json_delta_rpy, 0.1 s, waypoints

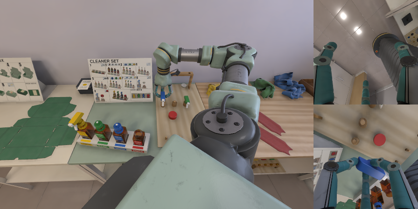R 365 -494 179, 1 -2 -100, -61 79 -2, 30, tips 0 -29 146, 19 10 146, -16 9 146. L 304 429 349, -1 0 -100, 50 -87 0, 142, tips 0 82 147, 71 -41 147, -71 -41 147. Base. Head -52 47. Camera 72 -63 659, 41 -53 -74, -79 -61 0

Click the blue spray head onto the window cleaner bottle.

{"right": {"position": {"x": 34.3, "y": 178.1, "z": 45.7}, "rotation": {"roll": -0.8, "pitch": -0.8, "yaw": -4.8}, "grip": 0.11, "thumb": {"thumb_x": 0.0, "thumb_y": 10.0, "thumb_z": -4.0}, "index": {"index_x": -16.0, "index_y": -7.0, "index_z": -8.0}, "middle": {"middle_x": 16.0, "middle_y": -8.0, "middle_z": -9.0}}, "left": {"position": {"x": -0.4, "y": 0.6, "z": -0.2}, "rotation": {"roll": -0.1, "pitch": 0.0, "yaw": 0.0}}, "base": {"forward": 0.1, "left": 0.0, "turn_left": 0.0}, "head": {"pan": 0.1, "tilt": 0.0}}
